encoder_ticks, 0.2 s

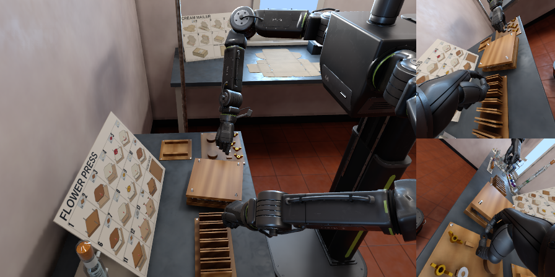R joints 93 30 -142 103 33 -5 48, 430 -77 50, 0 0 -100, 29 96 0, 6, tips 15 25 91, 15 51 91, 5 37 55, -9 35 49, -18 34 44. L joints 90 74 -120 102 115 -31 -50, 454 309 123, 0 0 -100, -54 84 0, 0, tips 28 -66 79, 24 -93 101, 4 -33 54, -8 -32 50, -18 -31 46. Torso joints 763. Base. Camera 564 719 736, -6 -79 -61, -100 7 0
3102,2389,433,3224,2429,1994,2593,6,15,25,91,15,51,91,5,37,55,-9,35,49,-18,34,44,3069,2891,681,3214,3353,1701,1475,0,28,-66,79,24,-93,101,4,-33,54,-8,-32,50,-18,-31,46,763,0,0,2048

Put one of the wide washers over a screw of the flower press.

3186,2304,422,3216,2510,1992,2654,0,15,28,89,16,46,89,5,38,54,-9,35,49,-17,34,44,3069,2891,682,3213,3354,1701,1473,0,28,-66,79,24,-93,101,5,-33,54,-8,-31,50,-18,-31,47,763,0,0,2048
